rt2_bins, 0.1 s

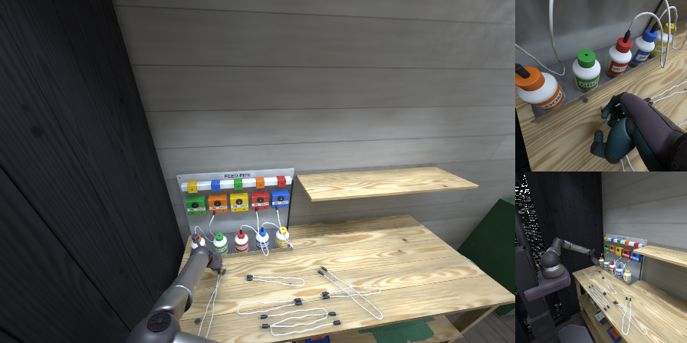R 600 321 100, 13 45 -88, 55 -77 -31, 13, tips 17 27 107, 17 66 108, 6 44 75, -10 40 66, -21 39 60. Base. Camera 33 145 928, 87 -12 -47, -13 -99 0

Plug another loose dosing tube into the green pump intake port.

0 127 127 125 130 128 113 221 128 128 128 128 128 128 128 128 128 128 128 128 128 128 128 128 128 128
